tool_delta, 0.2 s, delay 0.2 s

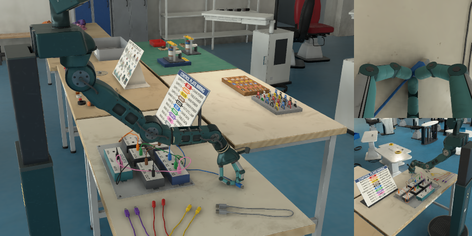R 254 918 1535, 33 83 -45, -45 -28 -85, 8, tips 0 -12 135, 11 6 134, -11 6 135. Base. Camera 1744, 0 37 93, 100 0 0

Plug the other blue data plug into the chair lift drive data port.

R508505488500499500496t500502499i499500501m504498497 B500500500
